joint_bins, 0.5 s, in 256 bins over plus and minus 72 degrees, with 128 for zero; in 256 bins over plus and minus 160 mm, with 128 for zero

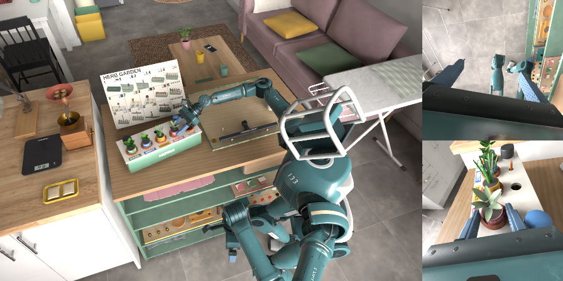R joints 92 71 -99 87 -53 30 -42, 610 -348 116, 71 50 -50, 58 -82 -1, 51. L joints 114 64 -88 124 -68 103 -117, 340 250 178, 0 0 -100, 0 -100 0, 110. Torso joints 274. Base. Camera 384 665 1174, 3 -66 -75, -100 -3 -2

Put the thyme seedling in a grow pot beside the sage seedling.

132 140 130 138 125 134 130 118 128 128 128 128 128 128 128 255 128 128 128 128
